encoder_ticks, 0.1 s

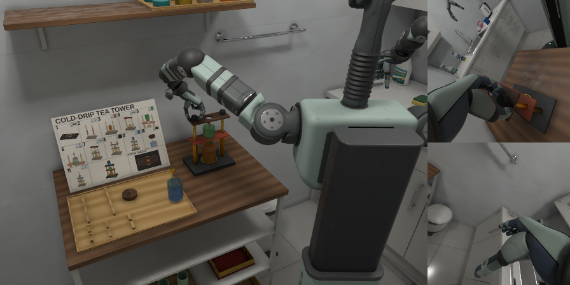R joints 163 52 57 126 75 -16 -20, 418 -236 428, 0 0 -100, 100 0 0, 81, tips 13 -10 103, 18 89 104, 3 90 105, -11 90 102. L joints 138 48 -7 70 -9 -74 -112, 466 452 249, 0 3 -100, -10 99 3, 30, tips 12 -18 105, 20 -60 105, 5 -60 105, -9 -34 55. Torso joints 758. Base. Camera -768 360 879, 85 1 -52, 1 -100 0
3908,2639,2702,3484,2902,1868,1821,81,13,-10,103,18,89,104,3,90,105,-11,90,102,3615,2592,1967,2841,1943,1209,772,30,12,-18,105,20,-60,105,5,-60,105,-9,-34,55,758,0,0,2048

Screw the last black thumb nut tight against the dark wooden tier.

3907,2639,2702,3484,2902,1869,1822,81,13,-10,103,18,89,104,3,90,105,-11,90,102,3783,2646,1916,3008,2072,1456,927,30,13,-18,105,20,-60,105,5,-61,105,-9,-34,55,758,0,0,2048
